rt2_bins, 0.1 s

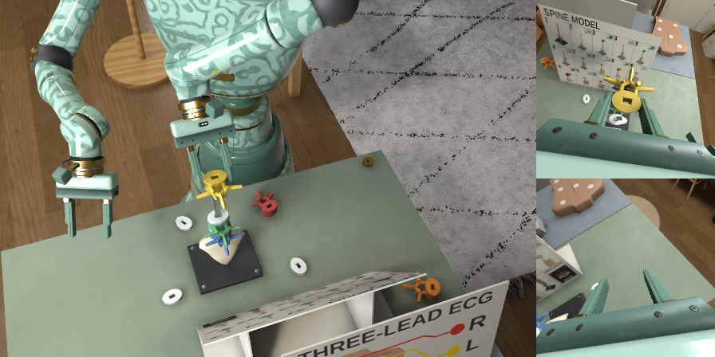R 595 -170 216, 64 9 -77, 15 -99 0, 61. L 509 78 343, 59 33 -74, 49 -87 0, 45. Base. Camera 1144 300 1218, -59 -11 -80, -19 98 0

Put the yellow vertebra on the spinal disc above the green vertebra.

0 128 128 128 128 128 128 114 124 126 127 128 128 128 173 128 128 128
